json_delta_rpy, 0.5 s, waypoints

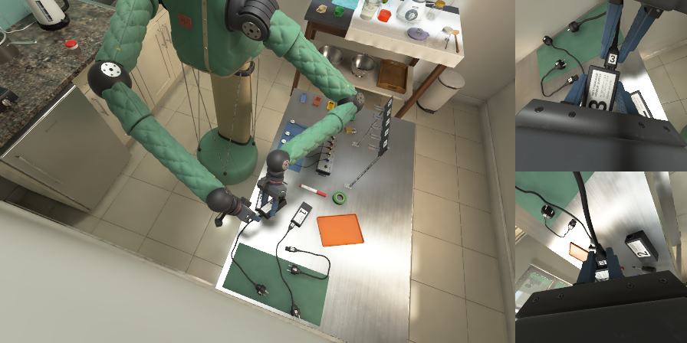R 676 528 132, -21 58 -79, -36 -79 -49, 20. L 626 562 133, 66 15 -74, -36 -79 -49, 50. Camera 942 601 1041, -44 -14 -88, -41 91 6

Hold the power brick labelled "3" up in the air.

{"right": {"position": {"x": -15.2, "y": 7.8, "z": -1.6}, "rotation": {"roll": -0.1, "pitch": 0.1, "yaw": 0.5}, "grip": 0.00}, "left": {"position": {"x": 2.1, "y": -0.5, "z": 1.8}, "rotation": {"roll": -0.1, "pitch": -0.6, "yaw": 0.0}, "grip": 0.36}}
